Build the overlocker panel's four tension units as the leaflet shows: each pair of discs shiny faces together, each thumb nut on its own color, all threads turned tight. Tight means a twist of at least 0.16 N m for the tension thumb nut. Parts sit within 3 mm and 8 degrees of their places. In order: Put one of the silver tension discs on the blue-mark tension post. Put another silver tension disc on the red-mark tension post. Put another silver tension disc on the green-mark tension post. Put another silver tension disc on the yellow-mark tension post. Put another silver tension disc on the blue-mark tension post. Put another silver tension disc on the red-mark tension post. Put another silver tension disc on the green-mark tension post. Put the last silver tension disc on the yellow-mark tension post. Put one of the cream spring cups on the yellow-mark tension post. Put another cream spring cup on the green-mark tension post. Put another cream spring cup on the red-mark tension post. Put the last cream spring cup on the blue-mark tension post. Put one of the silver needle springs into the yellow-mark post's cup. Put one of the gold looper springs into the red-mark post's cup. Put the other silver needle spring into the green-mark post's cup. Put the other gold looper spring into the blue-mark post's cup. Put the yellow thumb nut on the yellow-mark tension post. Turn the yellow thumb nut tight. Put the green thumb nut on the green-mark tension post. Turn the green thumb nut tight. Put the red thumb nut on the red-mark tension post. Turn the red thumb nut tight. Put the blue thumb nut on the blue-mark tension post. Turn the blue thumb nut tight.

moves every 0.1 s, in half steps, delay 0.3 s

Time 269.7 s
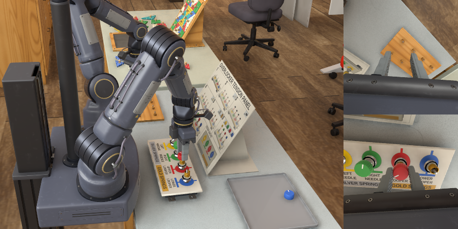C529 R513721578500600500514500401031e494602531 L469699675500600500426500567039e416596638

R497498497500618500500e464492535
R499498499500618500500
R497498500500618500500
R497498500500616500500
R499498499500616500500
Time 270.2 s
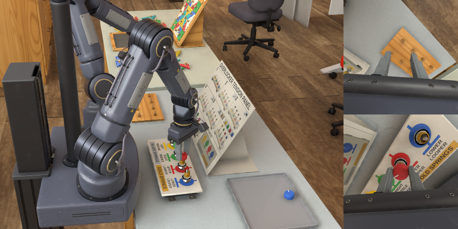C529 R513721578500600500422500438031e486600539 L469699675500600500426500567039e416596638

R499498499500616500500e461500538
R499500499500616500500
R499500499500618500500
R499498499500616500500
R499498499500618500500
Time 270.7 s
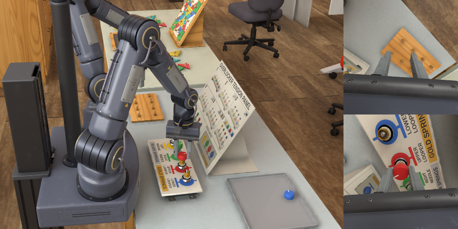C529 R512722578500600500407500536031e477600548 L468699675500600500426500567039e416596638

R499498499500618500500e459512544
R499500499500616500500
R499500499500618500500
R499500499500614500500
R499500499500616500500
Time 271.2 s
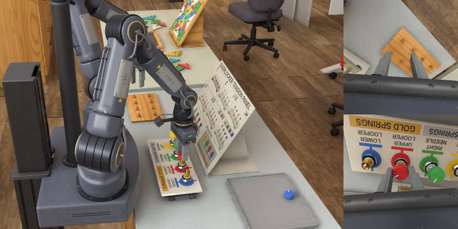C529 R512722578500600500484500599031e467602558 L469699675500600500426500567039e416596638

R499500499500616500500e459526544
R499498499500618500500
R499500499500616500500
R499500499500616500500e463534545
R498500496500616500500
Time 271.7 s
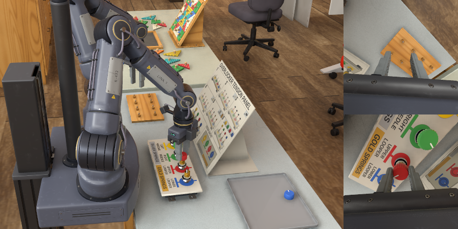C529 R512722578500600500576500565031e457608569 L468699675500600500426500567039e416596638

R497500497500616500500
R497500497500618500500e467542538
R497498497500610500510
R497498497500570500508
R497498497500528500500
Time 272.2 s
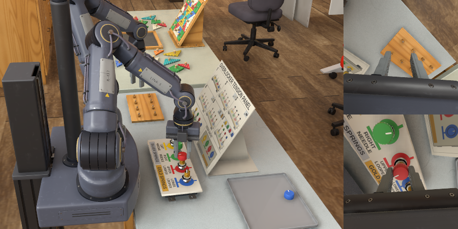C529 R513722578500600500595500468031e449617579 L469699675500600500426500567039e416596638

hold
hold
R500500497
hold
hold
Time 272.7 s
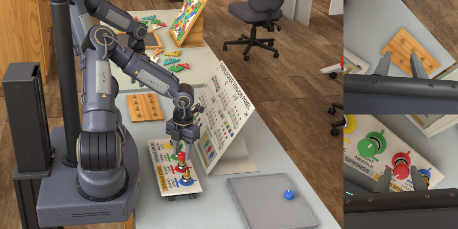C529 R512722578500600500580500440039e446620582 L468699675500600500426500567039e416596638

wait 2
R500500497500454500500
R500500497500408500500e519472477
R499498499500382500500
R499498499500384500500
R499498499500384500500
R500500497500382500500
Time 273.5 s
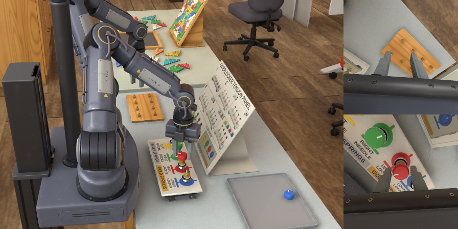C529 R512722578500600500600500497039e450616578 L468699675500600500426500567039e416596638

R499500499500384500500e534470461
R499498499500384500500
R499498499500382500500
R500498497501382501500e538476459
R500500497500384500500
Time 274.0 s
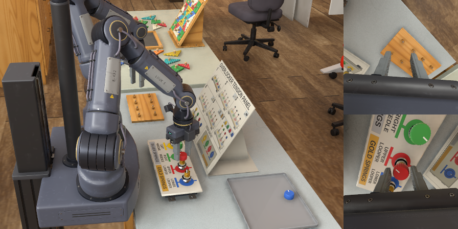C529 R512722578500600500553500585039e459607567 L468699675500600500426500567039e416596638

R499500499500384500500
R499500499500382500500
R500498497500382500500
R500498497500382500500
R499498499500382500500e534492464
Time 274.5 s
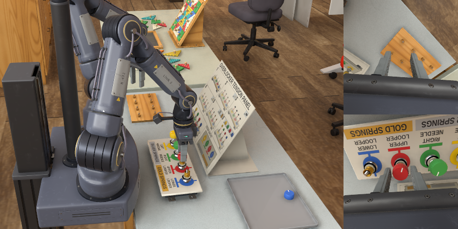C529 R512722578500600500455500589039e469602556 L468699675500600500426500567039e416596638

R499500499500384500500
R497500497500384500500
R499498499500384500500
R500498497500384500500e533500468
R500498497500384500500
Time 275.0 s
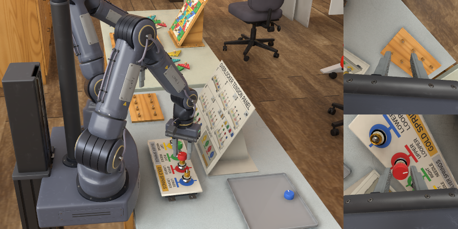C529 R512722578500600500401500516039e479600547 L468699675500600500426500567039e416596638

R497500497500382500500
R497500497500382500500
R499500499500382500500
R500498497500384500500e530508471
R500498497500384500500
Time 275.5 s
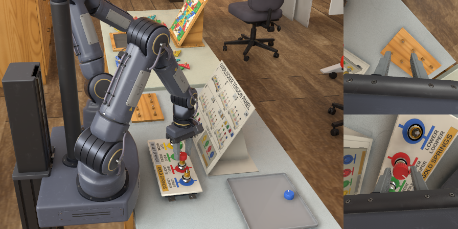C529 R512722578500600499436500423039e488601538 L469699675500600500426500567039e416596638

R499498499501384501500
R499500499501384501500
R497500497500384500500e528514474
R497500497500390500500
R497498497500430500500
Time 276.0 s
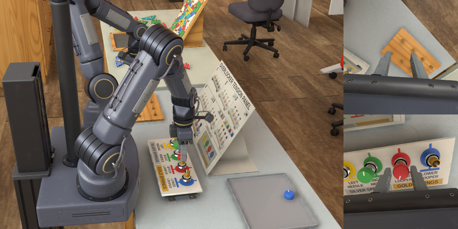C529 R513722578500600500532500405039e496603530 L469699675500600500426500567039e416596638

R499498499500470500500
hold
R499500499500500500482
hold
hold
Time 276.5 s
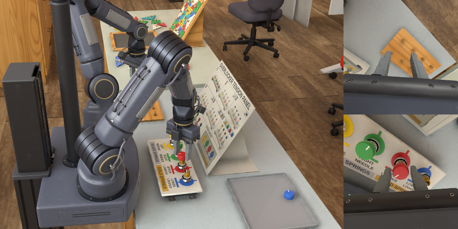C529 R512721578500600499576500435039e500605527 L469699675500600500426500567039e416596638

hold
hold
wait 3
R499500499500546500500
R499500499500592500500
R499500499501618499500e465482531
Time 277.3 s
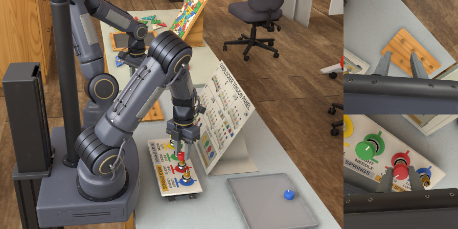C529 R512722578500600500576500435031e500605527 L469699675500600500426500567039e416596638

R499500499501616499500
R499500499500618500500
R499500499500616500500
R499500499500618500500e463490534
R499500499500616500500
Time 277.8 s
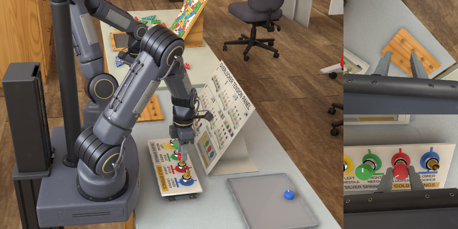C529 R513722578500600500503500400031e493602533 L469699675500600500426500567039e416596638

R499500499500616500500
R499500499500616500500
R499500499500614500500
R499500499500616500500
R499500499500616500500e462500541
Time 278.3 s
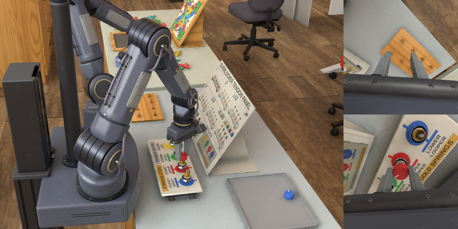C529 R512722578500600500411500455031e484600541 L469699675500600500426500567039e416596638

R499500499500618500500
R499500499500616500500
R499500499500618500500
R499500499500618500500
R499500499500618500500e459512544
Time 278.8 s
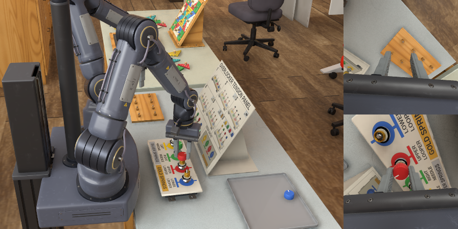C529 R512722578500600500411500545031e475600550 L469699675500600500426500567039e416596638

R499500499500616500500
R499500499500618500500
R499500499500616500500
R499500499500618500500
R499500499500616500500e460528548
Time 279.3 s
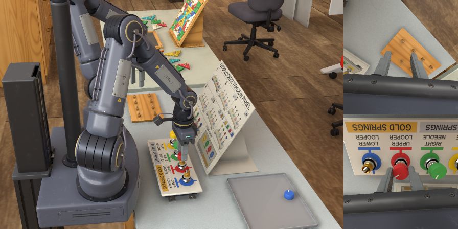C529 R512722578500600500503500600031e465603560 L468699675500600500426500567039e416596638

R499500499500618500500
R499500499500616500500
R499500499500618500500
R499500499500618500500e464540543
R499500499500616500500
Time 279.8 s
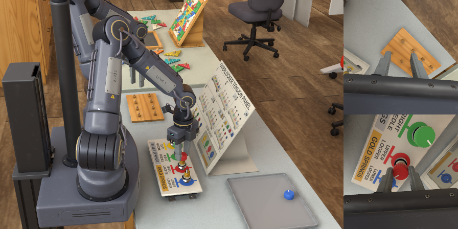C529 R512722578500600500588500548031e456610571 L469699675500600500426500567039e416596638

R497500497500616500500
R499500499500610500510e473542535
R499500499500572500508
hold
hold
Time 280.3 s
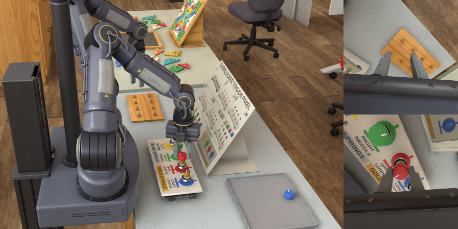C529 R513722578500600500587500451031e447620581 L469699675500600500426500567039e416596638

hold
hold
hold
hold
hold
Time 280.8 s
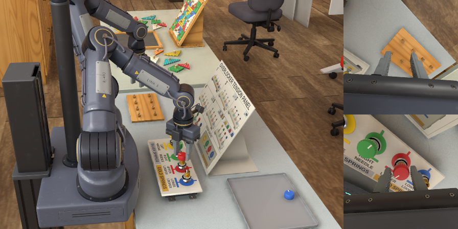C529 R512722578500600500580500440039e446621582 L468699675500600500426500567039e416596638

R498498496500454500500
R498498496500408500500
R499498499500386500500e527462468
R499500499500384500500
R500500500500382500500
R500500497500382500500e536466459
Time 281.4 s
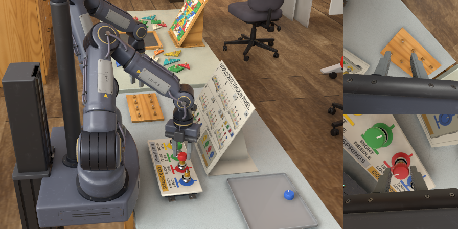C529 R512722578500600500599500486039e450616577 L468699675500600500426500567039e416596638

R500498497500382500500
R499498499500384500500
R499498499500384500500
R499498499500384500500e537478461
R500498497500384500500
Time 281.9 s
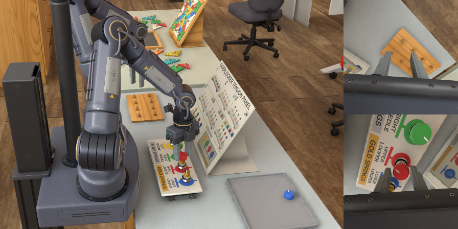C529 R512722578500600500561500579039e459607567 L468699675500600500426500567039e416596638

R499500499500382500500
R499500499500384500500
R499500499500384500500e534490464
R500498497500386500500
R500498497500384500500
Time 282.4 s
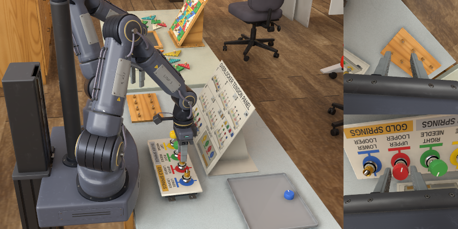C529 R512722578500600500463500593039e469601556 L469699675500600500426500567039e416596638

R500498497500384500500
R499500499500382500500
R497500497500384500500e532500469
R497498497500384500500
R497498497500382500500
